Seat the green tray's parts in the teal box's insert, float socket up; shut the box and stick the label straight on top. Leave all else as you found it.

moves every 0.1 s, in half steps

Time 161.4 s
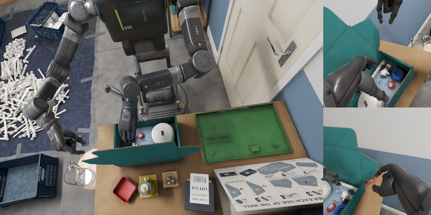C565 R392680289560579492513480403005t515538624i521580626m505536572r491533567l480534562e343680386 L438695311500600500529500596096t515512623i521395624m504398626r488399623l472402605e517659366

Rt500488500i500488500m500501518r500500518l501500514 Lm500494499l501494497
Rt500486500i500494500m499534552r497532552l496521541 Ll500495497
Rt500480500i500501500m499544550r497540549l492542545
Rt500479500i500512500m499540530r497543532l492552530
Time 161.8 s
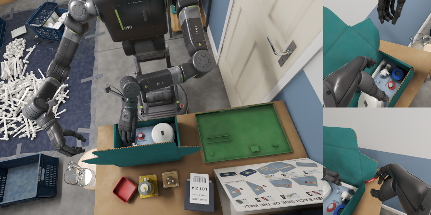C565 R392680289560579492513480403035t515522625i521576626m504568623r488562617l475560607e343680386 L438695311500600500529500596096t515512623i521395624m504394625r487394622l473399604e517659366

Rt500479500i500517500m499525506r499532508l496538508 Ll499496498
Rt500482500i500517499m500521501r500528503l499523498
Rt500482500i500518500m500517502r500523501l500515496
Rt500486499i500514499m500520499r500518500l500514494
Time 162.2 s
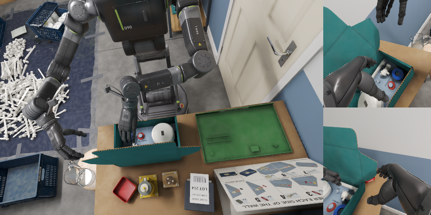C565 R392680289560579492513480403084t515497625i522599626m504593626r488596622l472595607e343680386 L438695311500600500529500596096t515512623i521395624m504394625r487394622l472396602e517659366

Rt500491499m500515499l500511495
Rt500493498i500504498m500511499r500507500
Rr500505500l499506497
Rt500496499
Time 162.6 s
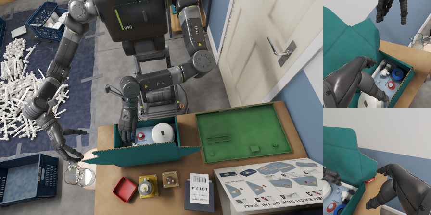C565 R392680289560579492513480403096t515489623i521601626m504606625r487606622l472604603e343680386 L438695311500600500529500596096t515512623i521395624m504394625r487394622l472395602e517659366

hold
Rt500504501i500502499m500498500r500499500l500499500 Lt500495501i500503501m500501500r500501499l500501500
R496494498502508496500t500513502i500496500m500492501r500494500l500495503 L514472502490496502500t500489501i500511501m500507500r500506499l500505503
R488490492504520491500t500517501i500491499m500487500r500488500l500492504 L533436500477490503500t500485501i500516501m500512500r500511500l500508504
R483488490506530487500t500513500i500494499m500488500r500489500 L547408497466486502500t500487500i500513500m500512500r500512500
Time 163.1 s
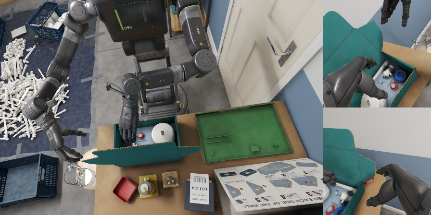C565 R391679288562578489507481402083t515499625i521595627m504599626r487600622l472600605e343680386 L441689310500600493526507596084t515502624i520405625m504400625r487400621l472400604e521658366

R483488490506532487500t500510500i500496498m500489500r500489500l501493503 L549404498465484504500t500488500i501512500m500512500r500513500l501507503
R484488486507532485500t500511500i500495499m500488500r500489500l501494503 L549404498465484504500t500487500i501513500m500512500r500512500l501506503e539472502
R488488483508532486500t500515500i500489500m500488500r500489500l500490503 L547408497465484504500t500486500i500513500m500512500r500512500l501510503e534470502
R495488478508532486500t500513500i500488500m500488500r500489500l500486502 L548406496463484503500t500487500i500512500m500512500r500512500l500514502e534468502
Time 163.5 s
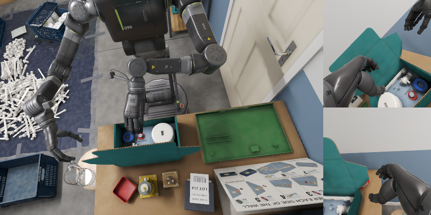C565 R388677284566572479483486402057t515513625i521587625m504584625r487586622l473591609e343682387 L450670308499595468515531594053t515486624i521421625m504415625r487415622l473409608e529653367

R503486475506532487500t500510500i500488500m500488500r500488500 L546408495465484504500t500490500i500505500m500512500r500512500l500514501
R511486470506532487500t500503500i500488500m500489500r500488500l500494499 L547414489468484503500t500497500i500505500m500512500r500511500l500511500
R519486467506532487500t500501500i500495500m500495500r500494500l500493499 L548420478468484503500t500498500i500504500m500505500r500505500l500509500
R523486464508532486500t500502500i500495500m500496500r500495499l500497500 L545434464472486503500t500501500i500501500r500504500l500504500
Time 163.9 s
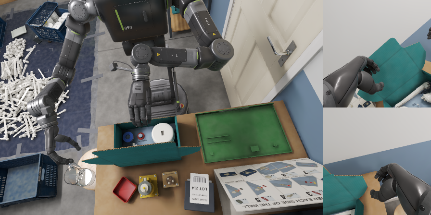C565 R389675278566567467461493408035t515522624i521573626m504571625r487573622l473578609e349683383 L459652305501585447504553585034t515478624i521429625m504429625r487428622l473425609e534648368

R526486463508532486500t500504499i500497499l500494500 L545444450475488502500t501489498i500505499m500502499l500503500
R520488472504522491500t500499500i500499500m500499500r500499500l500500499 L544450439477490503500t500498500i500501500m500502500e516480503
R512494488502510496500t500503500i500498500m500499500r500499500l500497500 L544454437477490503500t500492498i500505499m500503499e510486502
Rt501513497i500493499m500496499l500498500 L543458436478490501500t499504501i500499501m500501501e510488502
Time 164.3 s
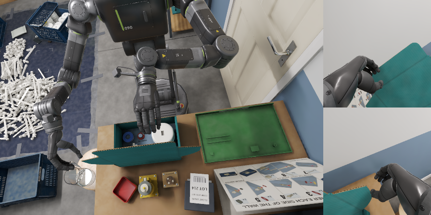C565 R393673271565564460447500415032t515523624i521571625m504570625r487571622l473574609e356684378 L468642292505575434497566575027t515473624i521432625m504430625r487430622l473428609e537645368

Rt500501500i500499500m500499500 L536464440479492502500
Rm500501500 L527488451487494500500
Ri500503501 L515518467493498501500i500499500
R501498503 L506544483
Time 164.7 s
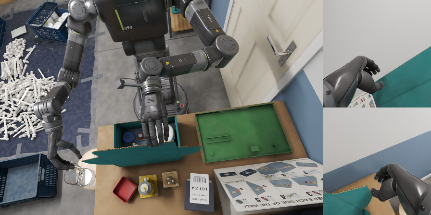C565 R393673272565564459447500415029t515525624i521569625m504569625r487570621l473572609e356684378 L473639281507569428493573568030t515476625i521431626m504431626r487430622l473428609e537645368

L504550495
L503540503
L502516505
hold
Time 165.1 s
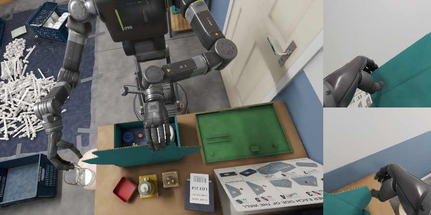C565 R393673272565564459447500415030t515524624i521569626m504570625r487570621l473572609e356684378 L474647280507568427494573568030t515476625i521431625m504431626r487430622l473428609e537650370

hold
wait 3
R505496502
hold
hold
